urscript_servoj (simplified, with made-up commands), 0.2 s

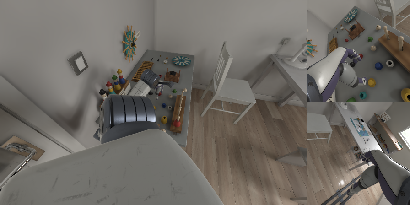R joints 111 4 -83 69 -108 90 -116, 621 66 1240, 0 0 -100, 100 0 0, 96, tips 15 -12 123, 21 106 124, 4 106 125, -13 107 122, -28 104 102. L joints -23 25 52 125 24 -88 24, 288 580 902, 0 -1 -100, -61 -79 0, 55, tips 15 -12 125, 24 -82 125, 6 -82 125, -10 -41 65, -22 -39 59. Torso joints 725. Base. Head 71 48. Camera 76 74 1434, 22 63 -75, 94 -33 0
right: servoj([1.9286, 0.0691, -1.4419, 1.2091, -1.8772, 1.5670, -2.0198])
right: rq_move(0)
right: set_thumb([0.015, -0.012, 0.123])
right: set_index([0.021, 0.106, 0.124])
right: set_middle([0.004, 0.106, 0.125])
right: set_ring([-0.013, 0.107, 0.122])
right: set_little([-0.028, 0.104, 0.102])
left: servoj([-0.4051, 0.4279, 0.9090, 2.1792, 0.4181, -1.5400, 0.4120])
left: rq_move(109)
left: set_thumb([0.015, -0.012, 0.125])
left: set_index([0.024, -0.082, 0.125])
left: set_middle([0.006, -0.082, 0.125])
left: set_ring([-0.010, -0.041, 0.065])
left: set_little([-0.022, -0.039, 0.059])
set_torso([0.725])
set_base([0.000, 0.000, 0.0000])
set_head([1.2314, 0.8425])

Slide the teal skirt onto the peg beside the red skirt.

right: servoj([1.9287, 0.0681, -1.4422, 1.2077, -1.8772, 1.5672, -2.0204])
left: servoj([-0.3552, 0.4584, 0.9435, 2.0369, 0.3204, -1.5230, 0.4778])
left: rq_move(110)
left: set_middle([0.006, -0.081, 0.125])
left: set_ring([-0.010, -0.040, 0.066])
left: set_little([-0.021, -0.039, 0.060])
